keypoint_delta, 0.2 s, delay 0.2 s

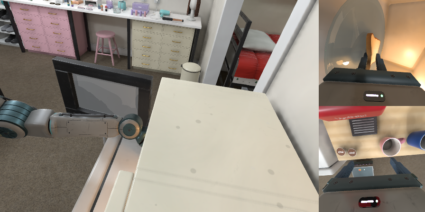R -125 483 -190, 0 100 0, -15 0 -99, 110. L 124 536 377, 83 48 -28, 45 -88 -15, 24. Camera 667, 6 62 78, 100 -10 0

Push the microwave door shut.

R500500500500500500500500500 L483500505500500501500500501
